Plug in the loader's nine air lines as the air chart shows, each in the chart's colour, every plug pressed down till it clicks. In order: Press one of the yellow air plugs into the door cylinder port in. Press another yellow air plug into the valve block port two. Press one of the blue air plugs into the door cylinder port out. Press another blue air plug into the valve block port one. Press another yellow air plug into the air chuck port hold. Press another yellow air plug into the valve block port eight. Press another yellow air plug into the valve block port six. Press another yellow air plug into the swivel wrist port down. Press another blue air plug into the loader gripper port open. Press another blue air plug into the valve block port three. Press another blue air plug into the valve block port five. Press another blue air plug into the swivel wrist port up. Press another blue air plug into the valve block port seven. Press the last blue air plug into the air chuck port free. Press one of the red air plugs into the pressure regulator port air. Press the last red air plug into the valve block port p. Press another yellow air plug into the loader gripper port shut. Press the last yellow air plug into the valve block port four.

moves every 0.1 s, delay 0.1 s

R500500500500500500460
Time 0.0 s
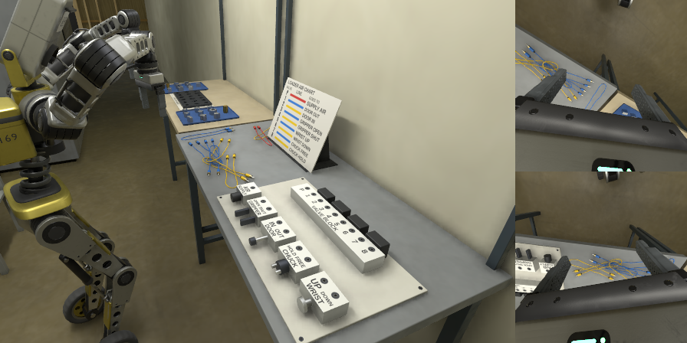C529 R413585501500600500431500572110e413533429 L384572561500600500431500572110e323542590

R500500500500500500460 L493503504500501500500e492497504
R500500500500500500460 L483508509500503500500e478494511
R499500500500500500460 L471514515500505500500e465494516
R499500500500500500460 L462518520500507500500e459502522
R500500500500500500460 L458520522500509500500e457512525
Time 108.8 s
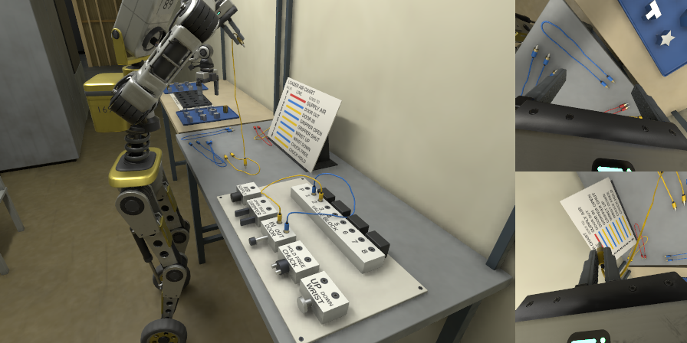C529 R486531543560578515421561501011e462513467 L439610635500600500553500585110e370572644

R500462504512503502500
R500471503508502502500
R500480502505502501500
R500490501
R500497501501500500500
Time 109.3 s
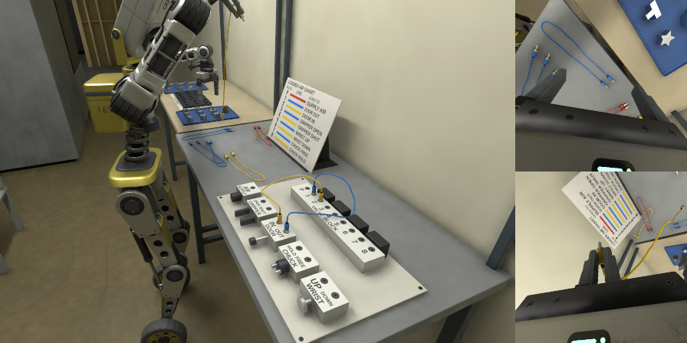C529 R486512544558577527419556517011e457509469 L439610635500600500553500585110e370572644

hold
hold
hold
hold
hold
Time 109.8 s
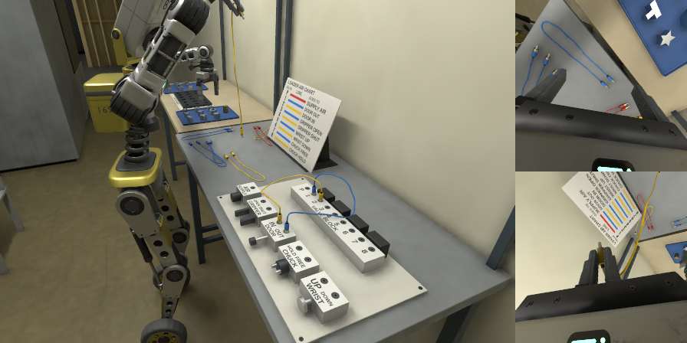C529 R486512545558577527419556517011e457509469 L439610635500600500553500585110e370572644

hold
hold
hold
hold
hold
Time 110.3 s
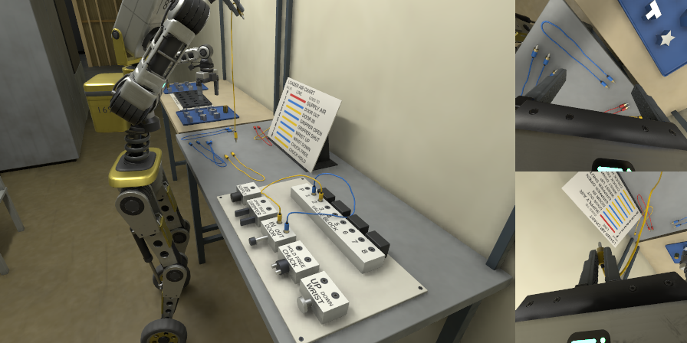C529 R486512545558577527419556517011e457509469 L439610635500600500553500585110e370572644

hold
hold
hold
hold
hold
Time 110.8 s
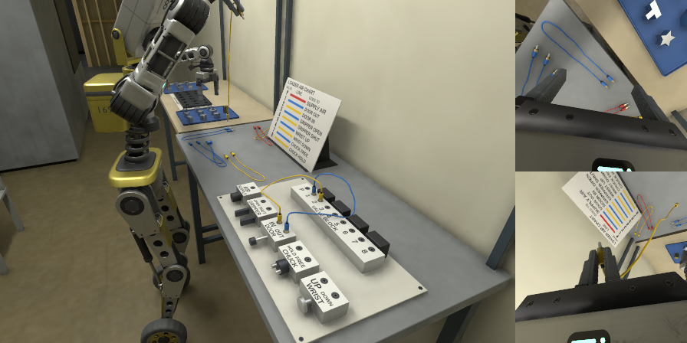C529 R486512545558577527419556517011e457509469 L439610635500600500553500585110e370572644

hold
hold
hold
hold
hold
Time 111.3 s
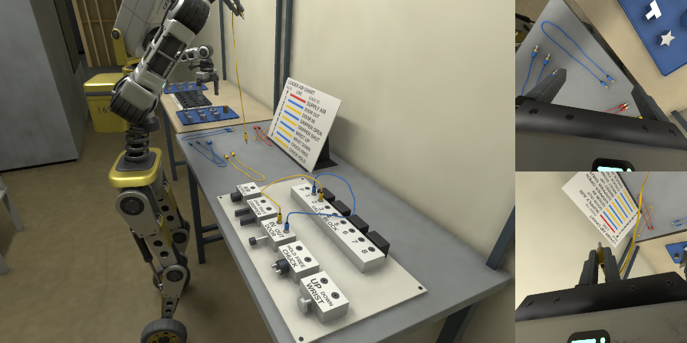C529 R486512545558577527419556517011e457509469 L439610635500600500553500585110e370572644

hold
hold
hold
hold
hold
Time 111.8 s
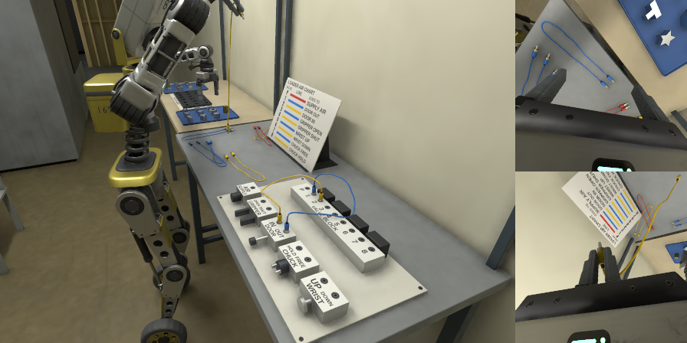C529 R486512545558577527419556517011e457509469 L439610635500600500553500585110e370572644

hold
hold
hold
hold
hold
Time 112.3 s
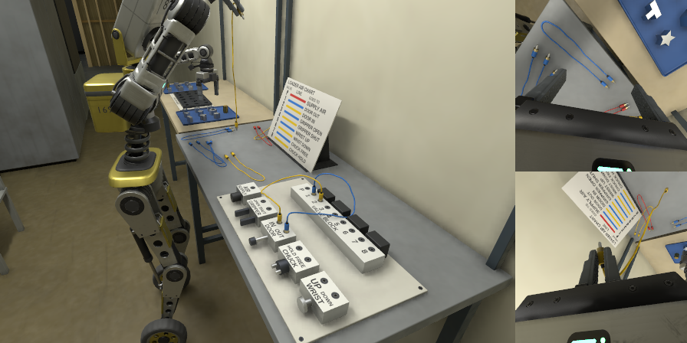C529 R486512545558577527419556517011e457509469 L439610635500600500553500585110e370572644

hold
hold
hold
hold
hold
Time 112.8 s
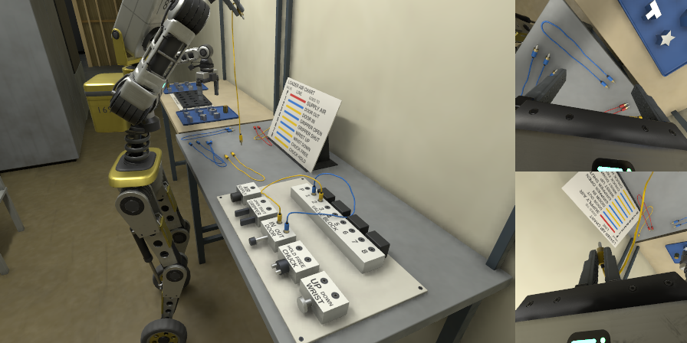C529 R486512545558577527419556517011e457509469 L439610635500600500553500585110e370572644

hold
hold
hold
hold
hold
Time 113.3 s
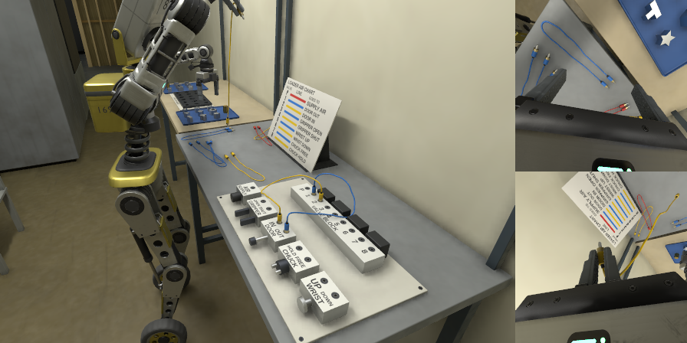C529 R486512545558577527419556517011e457509469 L439610635500600500553500585110e370572644

hold
R512501492
R524501485
R536502478
R542503474
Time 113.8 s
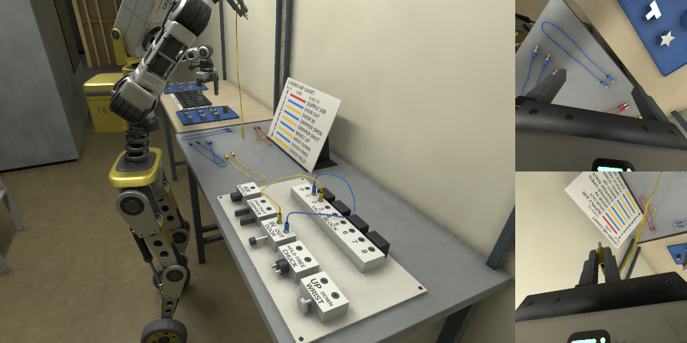C529 R493512540558577527419555517011e461511465 L439610635500600500553500585110e370572644

R545503473e511510482
R545503472e509509484
R544503472
R544503473
R545503473
